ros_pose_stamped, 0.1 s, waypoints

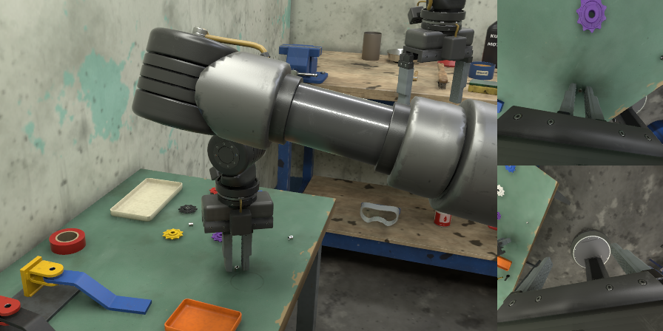R 454 47 267, 0 0 -100, 0 -100 0, 110. L 482 405 17, 0 0 -100, -27 -96 0, 18. Camera -227 740 523, 82 -41 -39, -44 -90 1
right_pose: {position: {x: 0.4539, y: 0.0475, z: 0.2668}, orientation: {x: 1.000, y: 0.000, z: 0.000, w: 0.001}}
right_gripper: {position: 0.1100}
left_pose: {position: {x: 0.4816, y: 0.4053, z: 0.0166}, orientation: {x: -0.990, y: 0.139, z: 0.000, w: 0.001}}
left_gripper: {position: 0.0176}

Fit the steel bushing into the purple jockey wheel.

right_pose: {position: {x: 0.4546, y: 0.0465, z: 0.2666}, orientation: {x: 1.000, y: 0.000, z: 0.000, w: 0.000}}
left_pose: {position: {x: 0.4836, y: 0.4046, z: 0.0163}, orientation: {x: -0.990, y: 0.139, z: 0.004, w: 0.002}}
